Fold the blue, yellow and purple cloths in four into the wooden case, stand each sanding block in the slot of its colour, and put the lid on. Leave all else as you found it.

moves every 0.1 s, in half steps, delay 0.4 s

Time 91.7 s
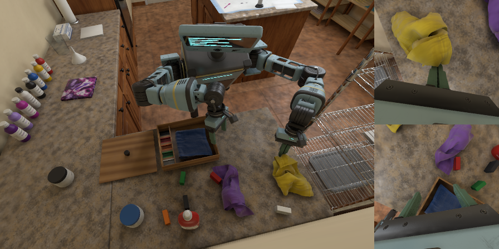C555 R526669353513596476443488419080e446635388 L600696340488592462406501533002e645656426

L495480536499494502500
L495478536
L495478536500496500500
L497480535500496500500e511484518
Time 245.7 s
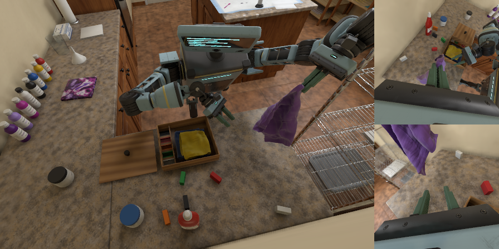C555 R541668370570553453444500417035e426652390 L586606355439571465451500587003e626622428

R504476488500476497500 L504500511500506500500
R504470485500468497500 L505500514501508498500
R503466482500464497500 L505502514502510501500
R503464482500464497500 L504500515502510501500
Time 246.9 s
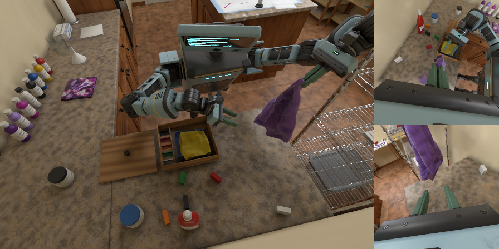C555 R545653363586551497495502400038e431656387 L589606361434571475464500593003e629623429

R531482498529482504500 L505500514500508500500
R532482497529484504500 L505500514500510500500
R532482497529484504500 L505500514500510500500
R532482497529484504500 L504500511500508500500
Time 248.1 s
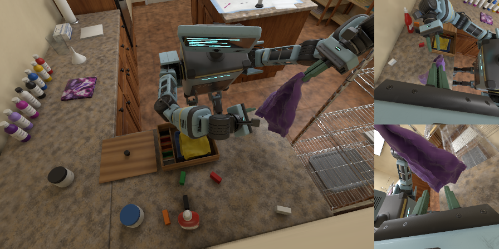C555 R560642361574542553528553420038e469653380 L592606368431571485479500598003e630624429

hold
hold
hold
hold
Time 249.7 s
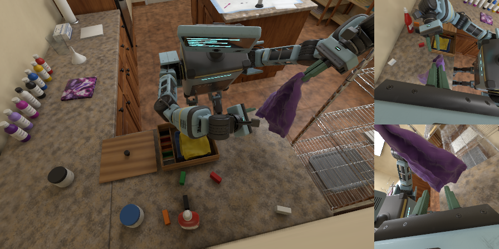C555 R560642361574542553527553419038e468653380 L591606369431571485479500598003e631624430

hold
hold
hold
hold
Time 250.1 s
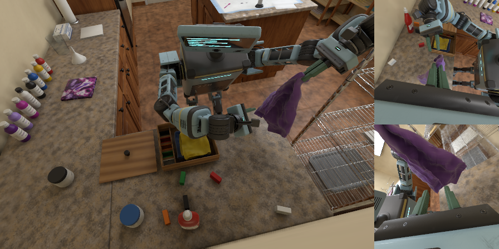C555 R560642361574542553527553419038e468653380 L591606369431571485479500598003e631624430

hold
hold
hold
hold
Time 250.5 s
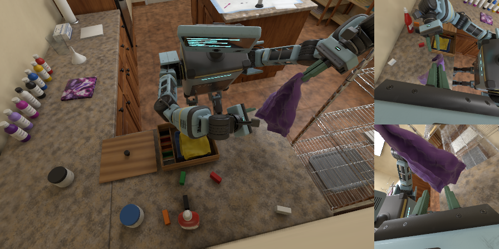C555 R560642361574542553527553419038e468653380 L591606369431571485479500598003e631624430

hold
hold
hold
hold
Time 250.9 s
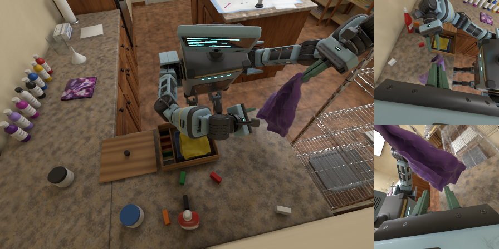C555 R560642361574542553527553419038e468653380 L591606369431571485479500598003e631624430

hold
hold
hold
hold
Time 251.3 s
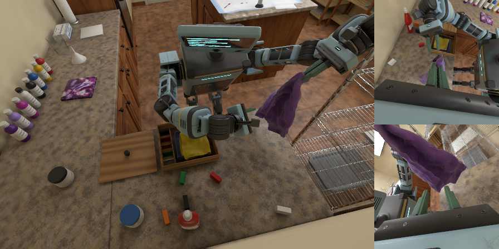C555 R560642361574542553527553419038e468653380 L591606369431571485479500598003e631624430

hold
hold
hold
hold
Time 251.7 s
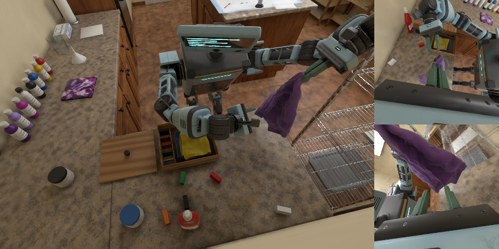C555 R560642361574542553527553419038e468653380 L591606369431571485479500598003e631624430

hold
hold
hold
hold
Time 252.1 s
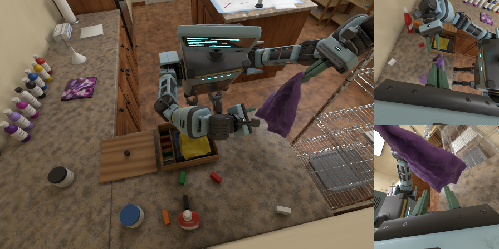C555 R560642361574542553527553419038e468653380 L591606369431571485479500598003e631624430

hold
R504504501498496499500
R507506500498494499500
R513510500498492499500
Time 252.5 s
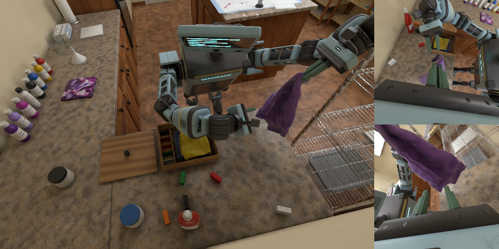C555 R560642361574542553527553419038e468653380 L591606369431571485479500598003e631624430

R516512502497488498500
R519514501497488498500
R519514501497488498500
R517514500497488498500
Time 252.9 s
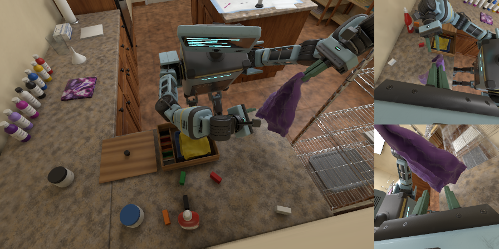C555 R561643361573542554529552420038e470653380 L591606369431571485479500598003e631624430

R516512502497488498500
R513510502498492499500
R509508502498494499500
R504504501
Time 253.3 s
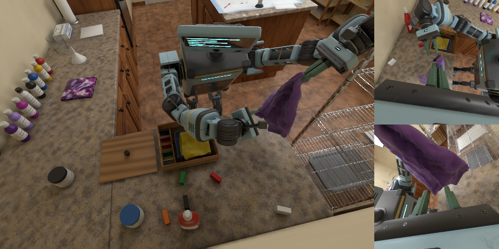C555 R565646361569542559538550422038e479653381 L591606369431571485479500598003e631624430

hold
hold
hold
hold
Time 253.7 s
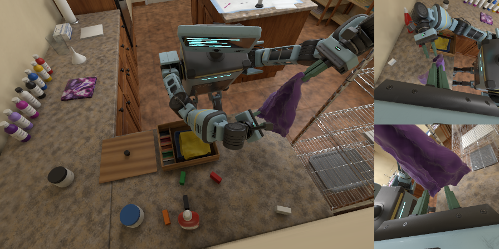C555 R567648362565542564544548424038e486652383 L591606369431571485479500598003e631624430

R503502502
R508504506
R511506508
R513506512
R515508514
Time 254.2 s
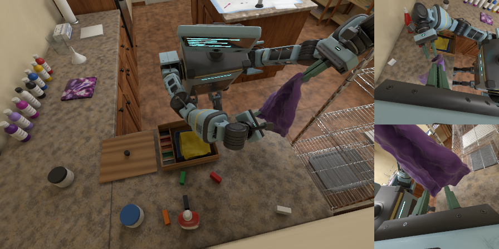C555 R568648362565542564544548424038e487652383 L591606369431571485479500598003e631624430

R515508514e498500499 Le502500501
R515508514
R515506514
R513508510502500501500
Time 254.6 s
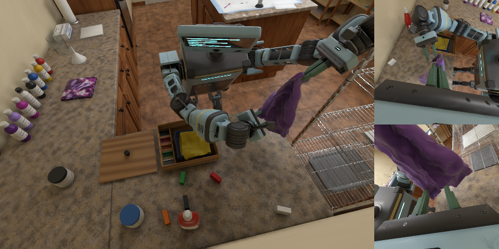C555 R570649364565542564544548424038e486653383 L591606369431571485479500598003e631624430

R508504506
R505502504
hold
hold
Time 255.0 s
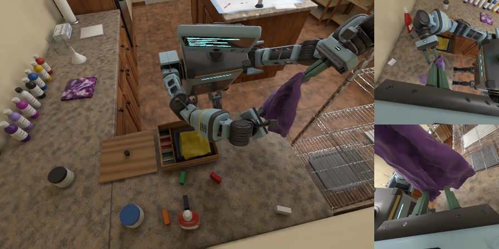C555 R573651367565542564544548424038e486654383 L591606369431571485479500598003e631624430

hold
hold
hold
hold
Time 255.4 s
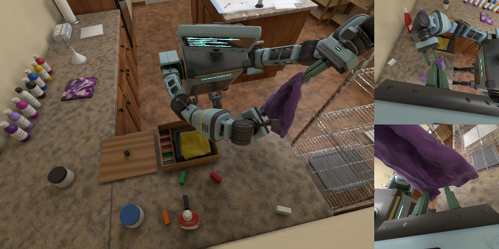C555 R575651368564542564544548424038e486655383 L591606369431571485479500598003e631624430

hold
hold
hold
hold
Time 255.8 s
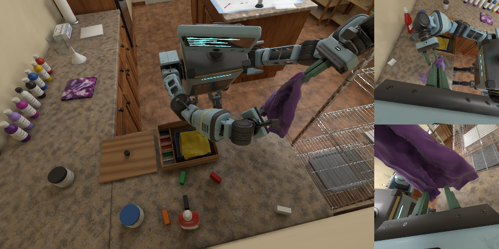C555 R575651368564542564544548424038e486655383 L591606369431571485479500598003e631624430

hold
hold
hold
hold
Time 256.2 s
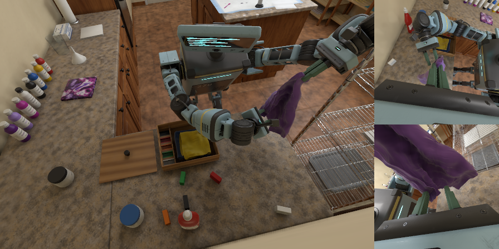C555 R575651368564542564544548424038e486655383 L591606369431571485479500598003e631624430

hold
hold
hold
R495498496495498496508
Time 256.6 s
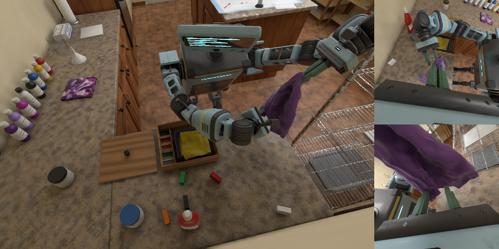C555 R575651368564542564544548424038e486655383 L591606369431571485479500598003e631624430

R492496494490496493500
R488492489487492488500
R485490486485490484500
R487490488483488483500
R488492489480488483500
